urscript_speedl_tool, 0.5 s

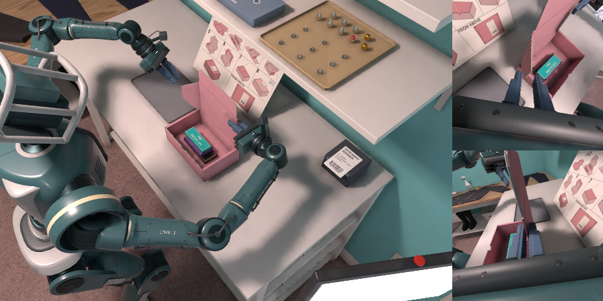R 25 976 807, -61 18 77, 79 -2 62, 6. L -179 947 986, 64 72 -26, -32 -6 -95, 20. Base. Camera 1965, 0 81 58, 100 0 0

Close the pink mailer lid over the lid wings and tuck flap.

speedl(in_tool([0.000, 0.000, 0.000, 0.00, 0.00, 0.00]), a=5) # right
rq_move(242) # right
speedl(in_tool([-0.003, -0.049, 0.032, -0.43, 0.37, 0.40]), a=5) # left
rq_move(236) # left
set_base([0.000, 0.000, 0.000])
